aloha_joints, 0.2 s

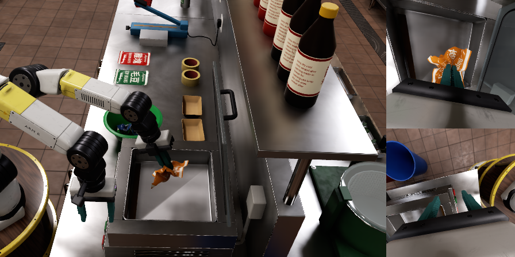R joints 70 -7 4 112 -4 66 -110, 223 -516 297, 0 0 -100, -71 71 0, 65. L joints -49 59 22 47 -29 62 -78, 524 -490 254, 23 -33 -92, 53 -75 40, 5. Camera -106 -1097 1224, 57 47 -67, 69 -72 8
[-0.847, 1.029, 0.392, 0.819, -0.499, 1.083, -1.357, 0.04, 1.222, -0.116, 0.071, 1.958, -0.062, 1.148, -1.913, 0.59]

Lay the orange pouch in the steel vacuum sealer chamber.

[-0.845, 1.085, 0.378, 0.842, -0.512, 0.995, -1.340, 0.00, 1.222, -0.116, 0.071, 1.958, -0.062, 1.149, -1.914, 0.59]
